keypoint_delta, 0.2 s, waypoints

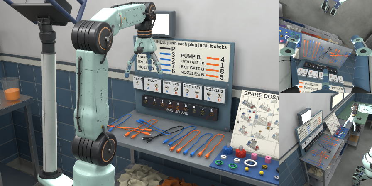R 14 369 1348, 0 100 0, -71 0 70, 142, tips 0 -82 147, 71 41 147, -71 41 147. Base. Camera 1677, -1 32 95, 100 3 0

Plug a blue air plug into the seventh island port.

R500500501500500500500501500 B519529500
